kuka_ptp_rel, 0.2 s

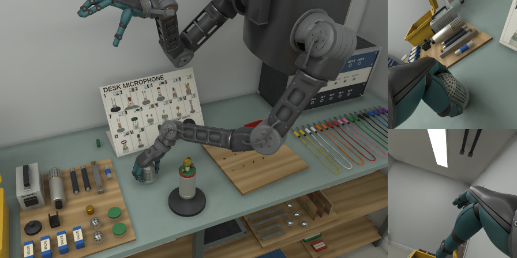R joints 36 15 -29 128 -6 -67 44, 583 -62 629, 76 30 -57, 61 -7 79, 96, tips 15 -12 123, 21 106 124, 4 106 125, -13 107 122. L joints 20 0 -56 68 -17 -58 64, 493 -47 35, 0 0 -100, -100 0 0, 51, tips 14 -14 124, 22 -79 125, 4 -80 125, -12 -73 122. Torso joints 602. Base. Camera 734 885 1009, -33 -71 -62, -91 41 2

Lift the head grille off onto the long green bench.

L: PTP_REL {A1 0.05, A2 -0.31, A3 -0.03, A4 -1.10, A5 -0.31, A6 0.76, A7 0.37}
L: GRIP(35.7)
L: SET_thumb({thumb_x 1.5, thumb_y 0.0, thumb_z 0.0})
L: SET_index({index_x -0.7, index_y 1.0, index_z 0.0})
